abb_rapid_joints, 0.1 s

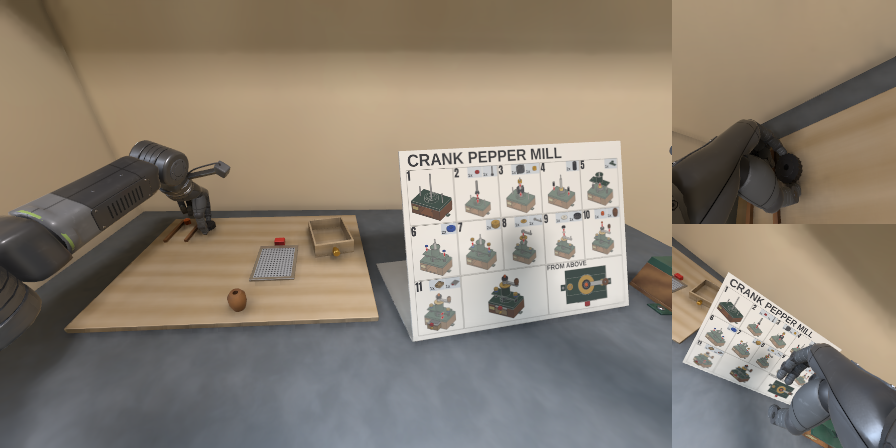R joints 159 62 -84 99 -78 110 -140, 403 -322 303, 0 0 -100, 100 1 0, 36, tips 15 21 124, 23 72 125, 6 72 126, -10 40 66, -21 39 60. L joints 113 30 -90 41 74 -66 30, 774 342 29, 0 0 -100, -96 -27 0, 26, tips 15 -18 124, 15 -75 125, 6 -44 74, -10 -40 66, -21 -39 59. Torso joints 133. Base. Head 0 17. Camera 217 -1 366, 85 0 -52, 0 -100 0
T_ROB_R: MoveAbsJ [158.8,62.1,-83.9,99.4,-77.6,109.8,-140.4], vmax, fine, tool0;
T_ROB_R: g_MoveTo 35.6;
T_ROB_R: Set_thumb [14.9,21.5,124.2];
T_ROB_R: Set_index [23.4,72.0,125.0];
T_ROB_R: Set_middle [6.1,72.3,125.8];
T_ROB_R: Set_ring [-10.0,40.5,65.9];
T_ROB_R: Set_little [-21.4,39.0,59.8];
T_ROB_L: MoveAbsJ [113.1,30.0,-90.5,41.5,74.5,-65.7,30.0], vmax, fine, tool0;
T_ROB_L: g_MoveTo 26.3;
T_ROB_L: Set_thumb [15.1,-18.2,124.2];
T_ROB_L: Set_index [15.0,-75.2,125.5];
T_ROB_L: Set_middle [6.1,-43.7,73.9];
T_ROB_L: Set_ring [-9.7,-40.4,65.9];
T_ROB_L: Set_little [-21.5,-39.1,59.4];
Set_torso [132.6];
Set_base [0.0,0.0,0.0];
Set_head [-0.1,17.0];

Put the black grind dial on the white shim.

T_ROB_R: g_MoveTo 35.4;
T_ROB_R: Set_thumb [14.7,21.8,124.4];
T_ROB_R: Set_ring [-10.1,40.5,65.2];
T_ROB_R: Set_little [-20.6,38.8,59.9];
T_ROB_L: g_MoveTo 20.8;
T_ROB_L: Set_thumb [15.1,-22.1,124.2];
T_ROB_L: Set_index [15.0,-70.3,125.5];
T_ROB_L: Set_middle [6.1,-43.9,73.2];
T_ROB_L: Set_ring [-9.9,-40.3,65.4];
T_ROB_L: Set_little [-21.3,-39.1,58.6];
Set_base [0.0,-0.2,0.0];
Set_head [0.0,17.2];
